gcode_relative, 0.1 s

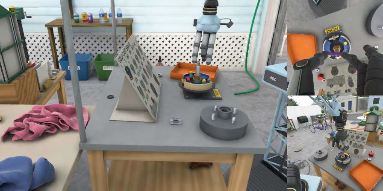R 430 -233 207, 0 0 -100, 71 70 0, 43, tips 0 -35 176, 30 95 176, 0 32 178, -30 94 177. Base. Camera 1135 708 555, -35 -83 -44, -92 39 -1

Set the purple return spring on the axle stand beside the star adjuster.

G91 G1 X-1.6 Y1.6 Z-16.2 A-0.1 B-0.2 C4.1 S28.4
